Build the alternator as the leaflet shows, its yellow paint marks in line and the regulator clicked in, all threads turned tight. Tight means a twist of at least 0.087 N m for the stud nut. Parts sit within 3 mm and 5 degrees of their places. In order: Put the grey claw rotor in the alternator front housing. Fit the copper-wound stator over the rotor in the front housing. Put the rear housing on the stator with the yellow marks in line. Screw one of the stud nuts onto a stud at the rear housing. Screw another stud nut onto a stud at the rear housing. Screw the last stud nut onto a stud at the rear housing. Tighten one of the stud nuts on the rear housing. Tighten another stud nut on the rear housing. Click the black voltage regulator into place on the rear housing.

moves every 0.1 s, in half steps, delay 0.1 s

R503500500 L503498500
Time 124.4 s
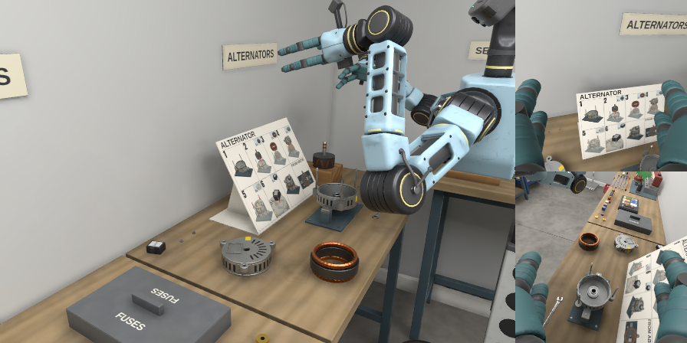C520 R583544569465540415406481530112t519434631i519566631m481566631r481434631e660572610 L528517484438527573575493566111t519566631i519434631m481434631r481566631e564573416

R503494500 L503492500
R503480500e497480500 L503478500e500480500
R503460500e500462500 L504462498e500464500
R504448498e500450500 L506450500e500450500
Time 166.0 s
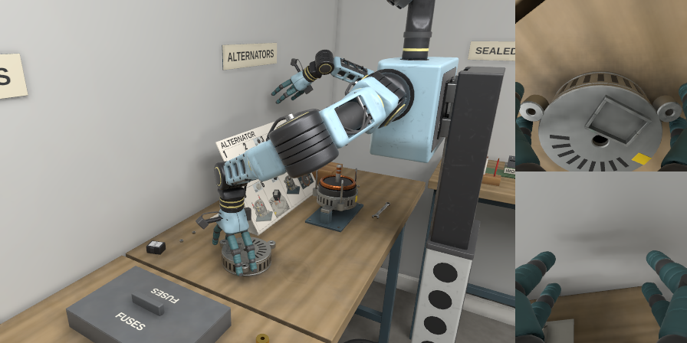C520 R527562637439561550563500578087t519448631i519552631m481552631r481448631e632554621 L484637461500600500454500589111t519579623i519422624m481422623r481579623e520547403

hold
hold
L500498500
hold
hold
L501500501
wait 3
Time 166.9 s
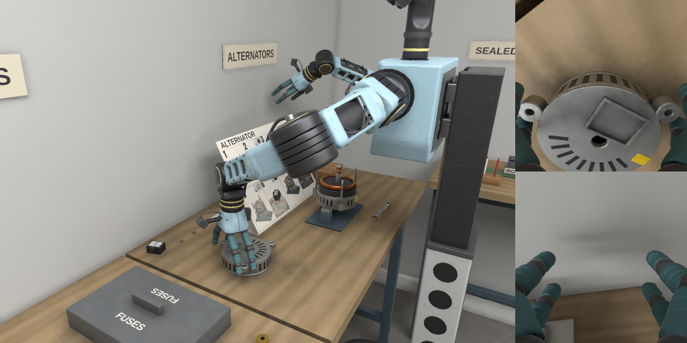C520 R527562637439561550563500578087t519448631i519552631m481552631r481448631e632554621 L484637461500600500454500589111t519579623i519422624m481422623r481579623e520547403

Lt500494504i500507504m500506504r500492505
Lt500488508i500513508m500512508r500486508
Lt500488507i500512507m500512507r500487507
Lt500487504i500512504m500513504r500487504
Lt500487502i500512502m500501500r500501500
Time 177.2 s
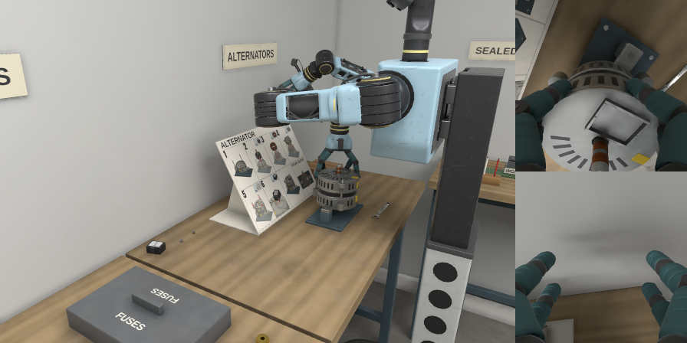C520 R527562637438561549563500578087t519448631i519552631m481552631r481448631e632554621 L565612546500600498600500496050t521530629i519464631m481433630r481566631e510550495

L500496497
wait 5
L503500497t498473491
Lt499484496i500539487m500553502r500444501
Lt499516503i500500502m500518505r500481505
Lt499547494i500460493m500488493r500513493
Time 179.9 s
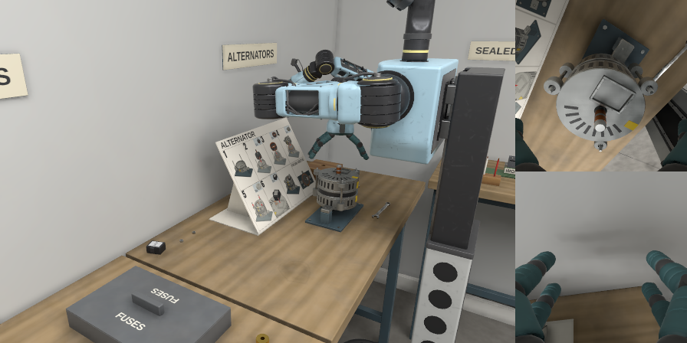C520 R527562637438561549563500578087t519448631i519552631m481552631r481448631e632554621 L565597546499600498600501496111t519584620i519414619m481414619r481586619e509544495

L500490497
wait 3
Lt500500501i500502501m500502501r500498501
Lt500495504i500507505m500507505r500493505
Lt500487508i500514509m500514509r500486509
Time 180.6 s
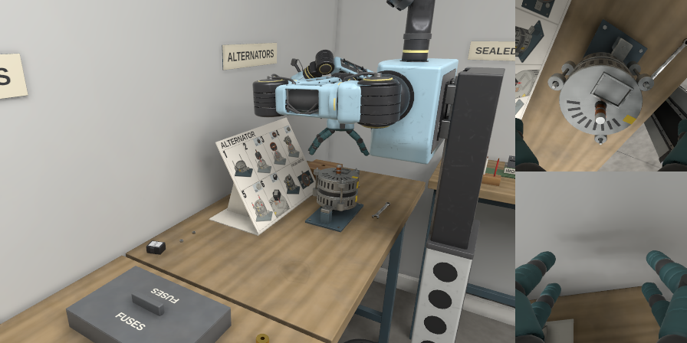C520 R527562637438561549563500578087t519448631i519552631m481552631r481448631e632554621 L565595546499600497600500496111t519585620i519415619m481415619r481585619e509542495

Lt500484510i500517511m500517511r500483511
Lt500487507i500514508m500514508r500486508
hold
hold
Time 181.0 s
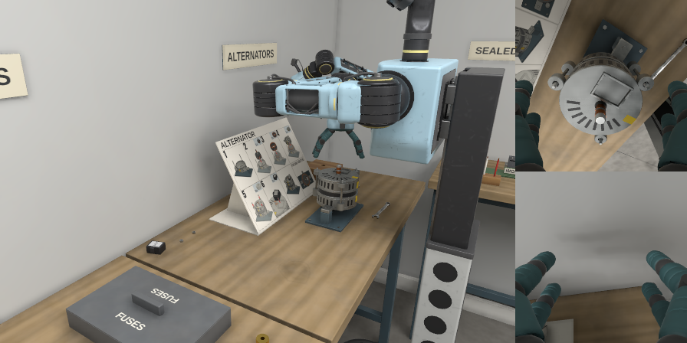C520 R527562637438561549563500578087t519448631i519552631m481552631r481448631e632554621 L565595546499600497600500496111t519568630i519431630m481431630r481569630e509542495

hold
L500480494508494500500t500497501i500504501m500504501r500496501
L497460494517484499500t500487500i500513500m500513500r500487500
L494428492530472500500t500487500m500513500r500487500
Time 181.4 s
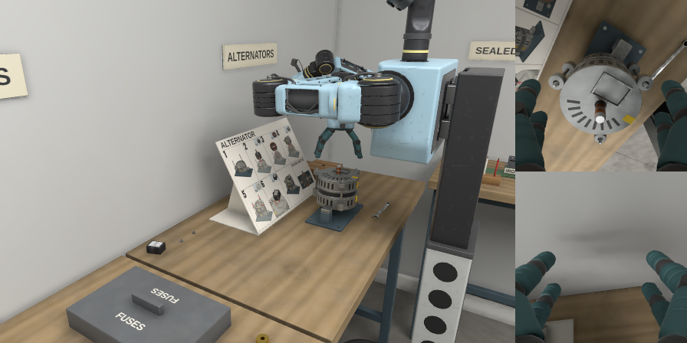C520 R527562637438561549563500578087t519448631i519552631m481552631r481448631e632554621 L565593546500600501600500499108t519562631i519437632m481437631r481563631e508541494

L491402489540462498500t500489500i500511500m500511500r500489500
L488378486551452495500t500488500i500511500m500511500r500489500
L485364484555446491500t500488495i500512498m500512497r500488497
L474360478556442486500t500489490i500511494m500511493r500489493
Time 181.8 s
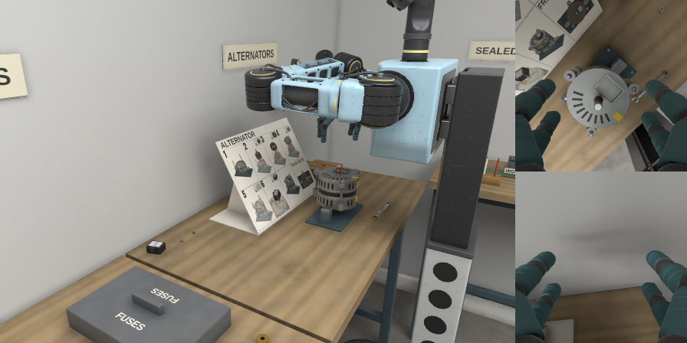C520 R527562637438561549563500578087t519448631i519552631m481552631r481448631e632554621 L563577545499597524598496520081t519547631i519450631m481450631r481550631e504536488

L458368472556440483500t500484483i500513487m500514486r500486486
L426400462545440484500t500486485i500516483m500516483r500484483
L399436451532444486500t501489488i500513485m500513486r500487486
L379478443514450491500t500492493i500510489m500509490r500491490
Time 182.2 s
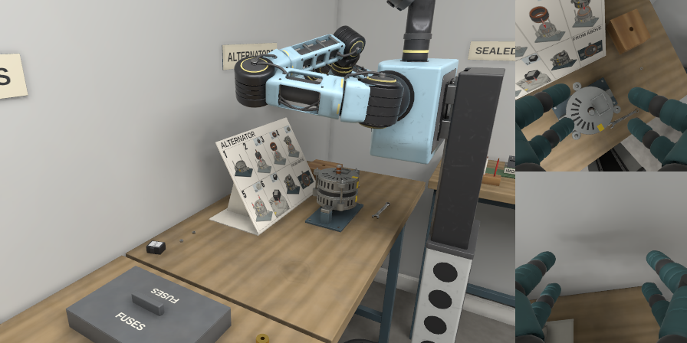C520 R527562637438561549563500578087t519448631i519552631m481552631r481448631e632554621 L552555540493585552582476551041t519528612i519470616m481470615r481530615e497530468

L370508440503456497500t500491497i500508493m500508494r500492494
L367528441494458500500t500496499i500508497m500509497r500491497
L367536441493460502500t500495500i500508499m500508499r500492499
L369538439492462503500t500496499i500503498m500503498r500497498
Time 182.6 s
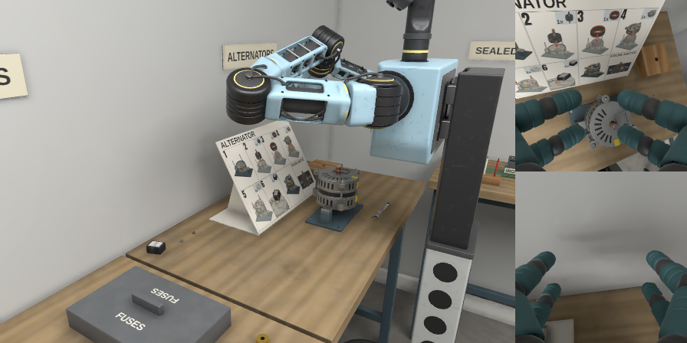C520 R527562637438561549563500578087t519448631i519552631m481552631r481448631e632554621 L529558531482585549566474570025t519520609i519479610m481480610r481520610e496536446

L369540439492462503500t500489495i500511493m500510493r500490493
L369540439493462505500t500497498i500505497m500505497r500495497
L369540439495462506500t500495496i500511494m500511494r500489494
L369540439495462506500t500505503i500497504m500497504r500503504
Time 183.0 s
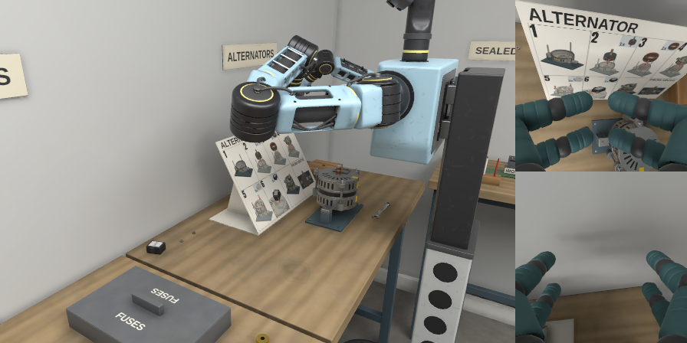C520 R527562637438561549563500578087t519448631i519552631m481552631r481448631e632554621 L509563522472586542552477582011t519513606i519486606m481486605r481514605e499539433

L369538439496462507500t500504503i500496504
L367538441499462507500
L367540441500462508500
L369542439500462508500
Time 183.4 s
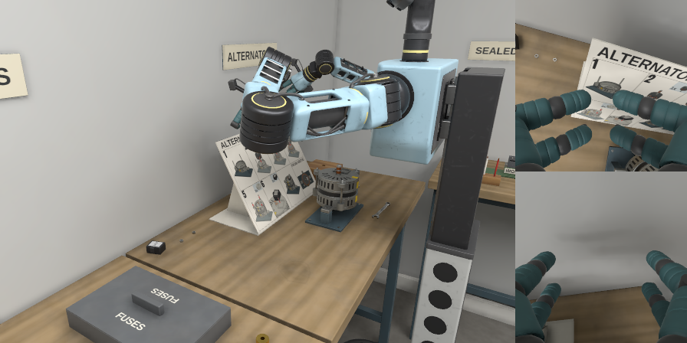C520 R527562637438561549563500578087t519448631i519552631m481552631r481448631e632554621 L484571511460585533531479593017t519517609i519484609m481483609r481517609e506542419

L369544439500462508500
L374556442502460504500
L383572447501456499500
L402596456500450489500
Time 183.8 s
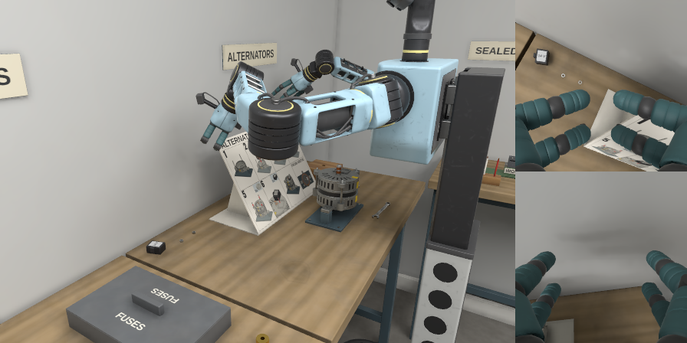C520 R527562637438561549563500578087t519448631i519552631m481552631r481448631e632554621 L462579502452584524510478597017t519517609i519483609m481483609r481517609e508544415

L421616465498446479500
L445632477494444471500
L465642484491444465500e470542568
L480642490489444465500e472542575
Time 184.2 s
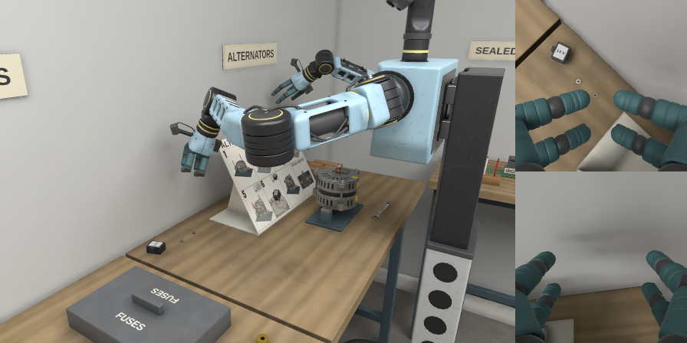C520 R527562637439561550563500578087t519448631i519552631m481552631r481448631e632554621 L451600497461592508476482595017t519517609i519483609m481483609r481517609e504550423

L486636492489448468500
L490620493489454474500
L493602496489460479500
L496578496491470483500
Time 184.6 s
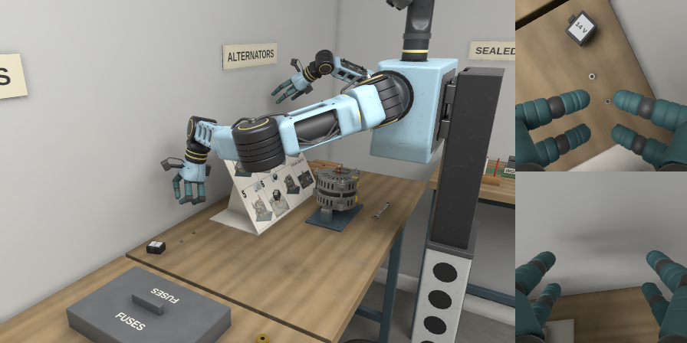C520 R527562637439561550563500578087t519448631i519552631m481552631r481448631e632554621 L448619496475597494450493586017t519517609i519483609m481483609r481517609e501555432

L497554497491478489500
L500530497
hold
hold
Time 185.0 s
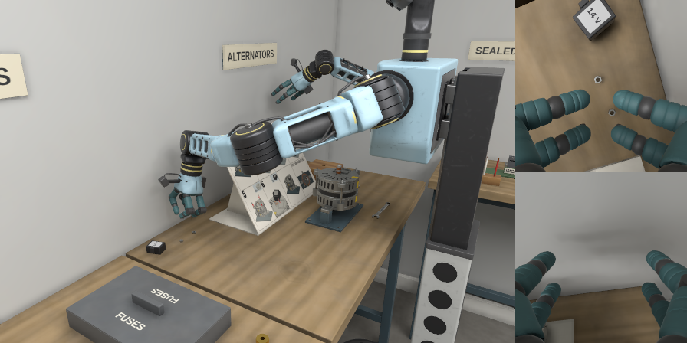C520 R527562637439561550563500578087t519448631i519552631m481552631r481448631e632554621 L448628495483598487439500580017t519517609i519483609m481483609r481517609e500560441

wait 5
L503500500
hold
hold
L501510501512488492500
L500524500525474482500
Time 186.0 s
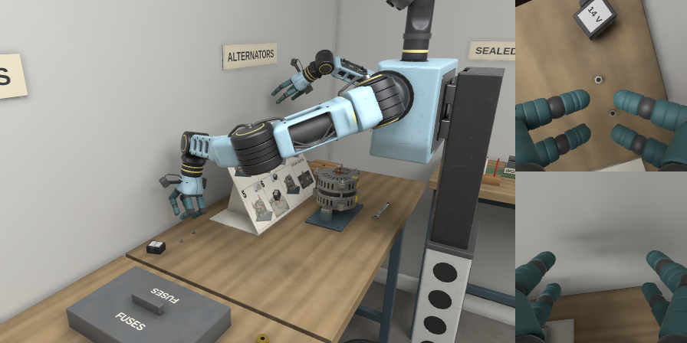C520 R527562637439561550563500578087t519448631i519552631m481552631r481448631e632554621 L448629495483598487439500580017t519517609i519483609m481483609r481517609e500560441

L499542501537458469500
L497554500544450461500
L497560500537456466500
L499560499526470475500
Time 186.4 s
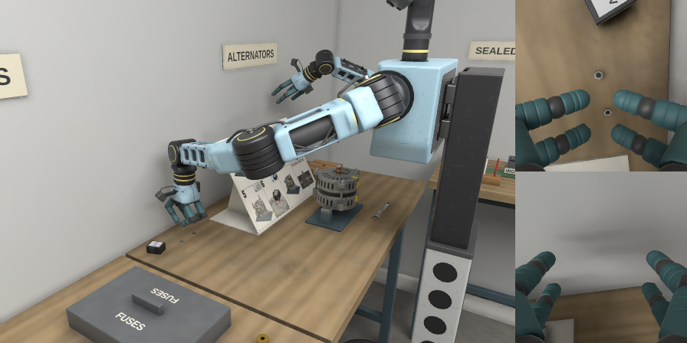C520 R527562637438561549563500578087t519448631i519552631m481552631r481448631e632554621 L448636496502600506422498563017t519517609i519483609m481483609r481517609e502564442

L500548500512484487500
L503534500
L503522500
L504514498
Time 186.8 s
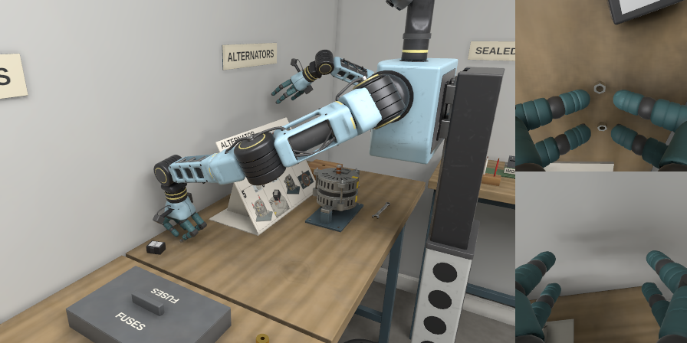C520 R527562637439561550563500578087t519448631i519552631m481552631r481448631e632554621 L448644497510599514416500554017t519517609i519483609m481483609r481517609e502567446

hold
hold
L501500499
Li500499500
hold
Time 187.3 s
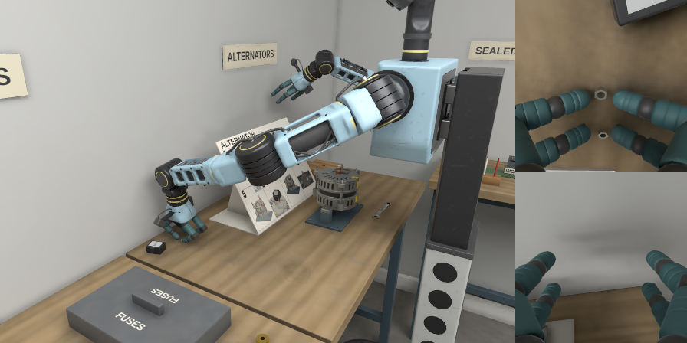C520 R527562637438561550563500578087t519448631i519552631m481552631r481448631e632554621 L448646497509599514416500554017t519517609i519483609m481483609r481517609e502568447

hold
L501498499501498501500
L501498496501496501500t500495501i500504501m500505500r500495500
hold
L503498497t500495500i500505500m500505500r500495500
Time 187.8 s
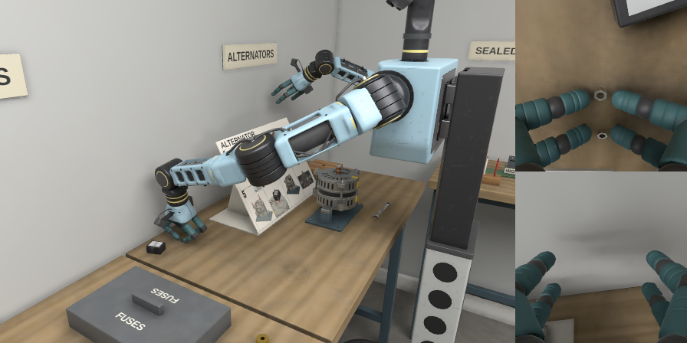C520 R527562637438561549563500578087t519448631i519552631m481552631r481448631e632554621 L448646496508599515415499553012t519514609i519485609m481486609r481514609e503568446

Lt500495500i500505500m500505500r500495500
Lt500495500i500505500m500505500r500495500
Lt500495500i500505500m500505500r500495500
Lt500500499i500500499m500505500r500495500
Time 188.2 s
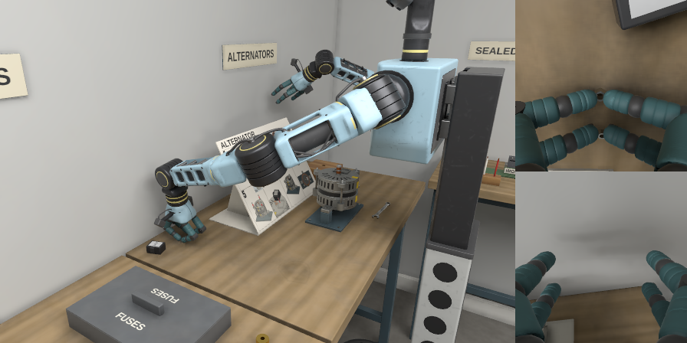C520 R527562637439561550563500578087t519448631i519552631m481552631r481448631e632554621 L448646496508599515415499553002t519508610i519490610m481491609r481509609e503568446

Lt500499499i500501499m500501499r500499499
Lt500498498i500503497m500502497r500498497
Li500504498m500502497r500498497
Lm500503497r500497497
L501498499t500497499i500505498m500503498r500497498
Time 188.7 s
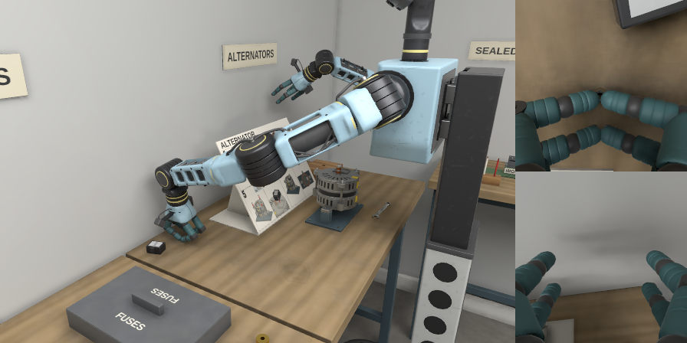C520 R527562637438561550563500578087t519448631i519552631m481552631r481448631e632554621 L448646496508599515415499553001t519508608i519491608m481494608r481507608e503568446

L501494499t500497498i500505497
L501488499t500496498i500506497m500504498r500496498
L501482499t500496497i500506496m500504497r500496497
L503470500
L503458500
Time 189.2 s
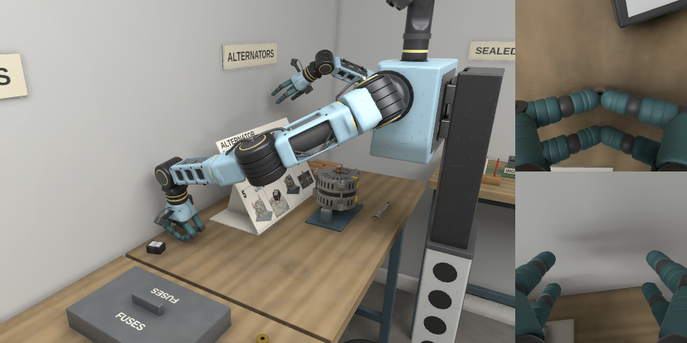C520 R527562637439561550563500578087t519448631i519552631m481552631r481448631e632554621 L448644496508599515415499553000t519507609i519491609m481494607r481506607e502567444

L504450498
L504448498
L501462499
hold
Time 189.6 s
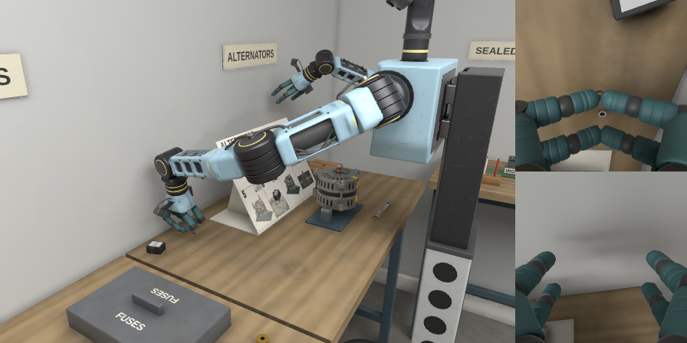C520 R527562637438561550563500578087t519448631i519552631m481552631r481448631e632554621 L448636496508599515415499553000t519507609i519491609m481494607r481506607e502564441

hold
hold
hold
L504480498500496506500
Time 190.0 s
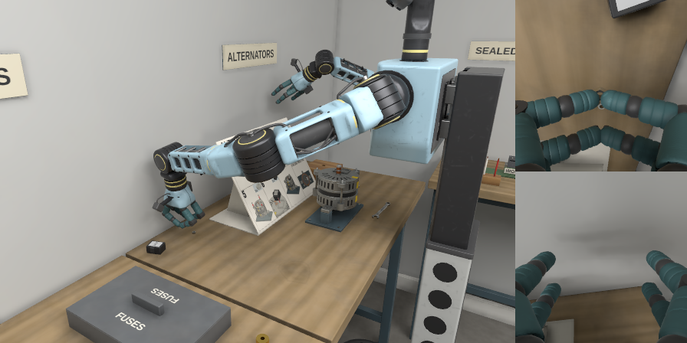C520 R527562637439561550563500578087t519448631i519552631m481552631r481448631e632554621 L448634497508599515415499553000t519507609i519491609m481494607r481506607e502563441

L508456500502492515500
L511422502504488528500
L516396504506482538500
L519372503509478546500
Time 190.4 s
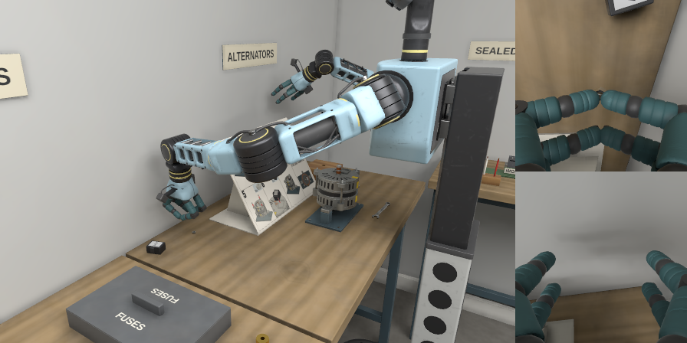C520 R526562637438561549563500578087t519448631i519552631m481552631r481448631e632554621 L448624497494598516413487547000t519507609i519491609m481494607r481506607e503559431

L523358505512476552500
L530352509515476552500
L540354518518476546500
L558364529521478536500
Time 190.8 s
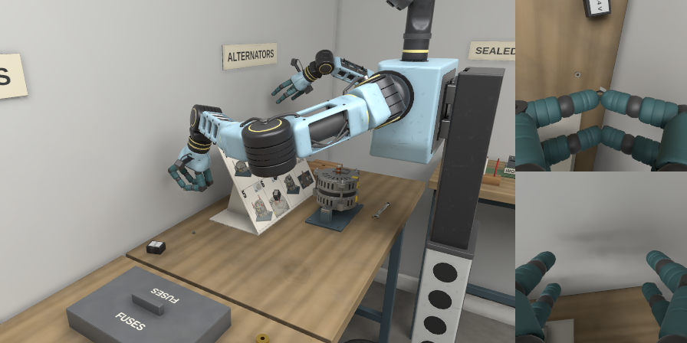C520 R527562637438561550563500578087t519448631i519552631m481552631r481448631e632554621 L452599498462590520416457532000t519507609i519491609m481494607r481506607e507551419

L578380539522480523500
L597402551523484508500
L613422560524488495500
L622438566522490485500e477500534
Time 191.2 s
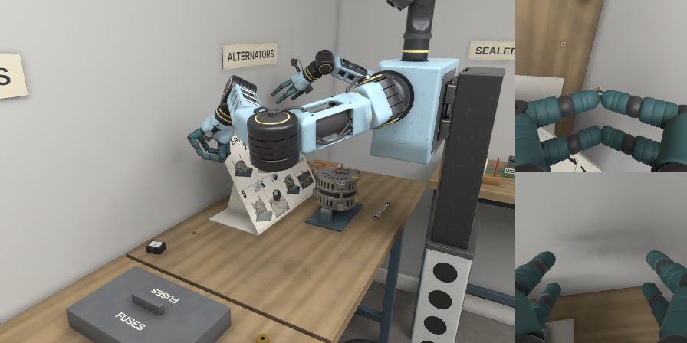C520 R527562637439561550563500578087t519448631i519552631m481552631r481448631e632554621 L464583505452583526418446519000t519507609i519491609m481494607r481506607e508549417

L626446567522492479500t500496498i500507495e472498548
L629450567522494476500
L630452568522494476500
L630452568520494475500
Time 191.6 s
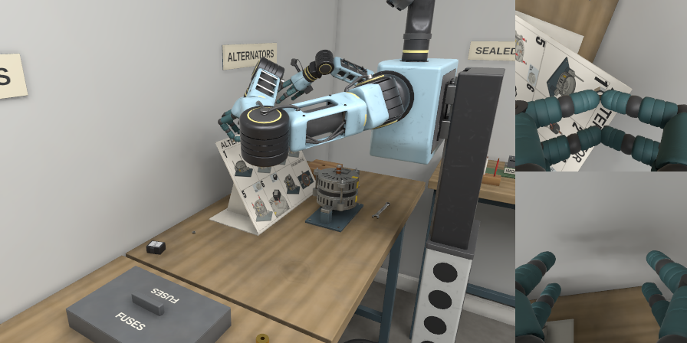C520 R527562637439561550563500578087t519448631i519552631m481552631r481448631e632554621 L488572518460584536411455506000t519507609i519491609m481494607r481506607e503549426

L630452568520494475500
L630452568520496475500
L632452569520496475500
L632452569519494474500
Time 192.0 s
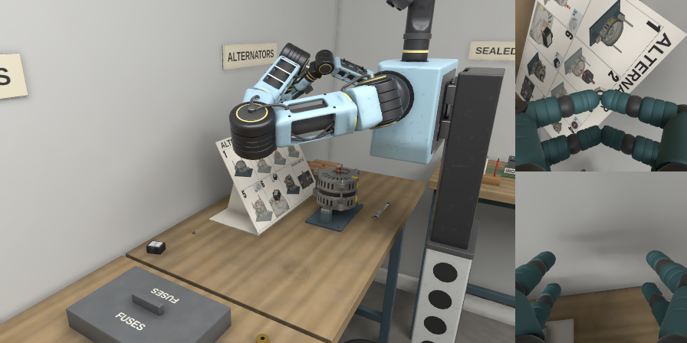C520 R527562637439561550563500578087t519448631i519552631m481552631r481448631e632554621 L507565528469584544406465499000t519507609i519491609m481494607r481506607e498549438

L632454569519494474500e490472624
L632466569514492472500e498460623
L630484568509490470500e507466620
L614528562493486466500
